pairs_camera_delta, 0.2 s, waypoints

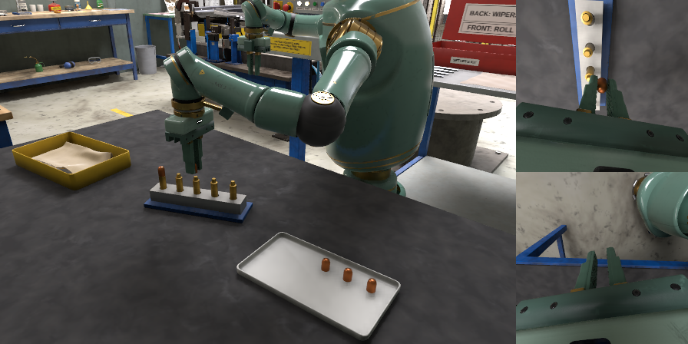R -15 -368 1427, -1 90 44, 88 21 -43, 16. L -142 -13 864, 0 90 43, -46 38 -80, 15. Base. Camera 486, 0 -90 -44

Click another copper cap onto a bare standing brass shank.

R: position x=+0 y=+0 z=+0 | L: position x=-28 y=-9 z=+20 rotation rx=+0.0 ry=-0.2 rz=+0.4 grip=-15 | base forward=+0 left=+0 turn_left=+0.0
